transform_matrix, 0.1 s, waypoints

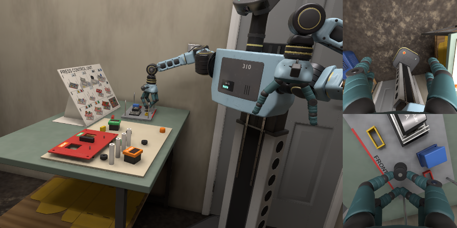R 98 -650 852, 1 -1 -100, 39 -92 1, 20, tips 19 -17 130, 19 19 131, -19 5 126, -19 -4 126. L 301 300 1092, 0 0 -100, 48 -88 0, 112, tips 19 66 131, 19 -66 131, -19 -66 131, -19 66 131. Base. Camera 895 601 1237, -59 -76 -28, -80 59 9
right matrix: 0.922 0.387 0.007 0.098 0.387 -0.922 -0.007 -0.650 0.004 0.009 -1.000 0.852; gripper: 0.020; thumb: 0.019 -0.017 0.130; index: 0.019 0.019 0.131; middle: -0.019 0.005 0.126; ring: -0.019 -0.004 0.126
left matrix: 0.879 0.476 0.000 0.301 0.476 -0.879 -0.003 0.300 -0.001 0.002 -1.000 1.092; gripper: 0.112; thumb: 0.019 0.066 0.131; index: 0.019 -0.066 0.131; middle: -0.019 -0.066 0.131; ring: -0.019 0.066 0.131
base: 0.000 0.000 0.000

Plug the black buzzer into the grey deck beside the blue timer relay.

right matrix: 0.921 0.389 0.008 0.098 0.389 -0.921 -0.004 -0.650 0.006 0.007 -1.000 0.852; gripper: 0.006; thumb: 0.019 0.009 0.118; index: 0.021 -0.023 0.103; middle: -0.019 -0.020 0.109; ring: -0.019 0.020 0.108
left matrix: 0.879 0.476 -0.001 0.300 0.476 -0.879 -0.003 0.300 -0.002 0.002 -1.000 1.092
base: 0.000 0.000 0.002
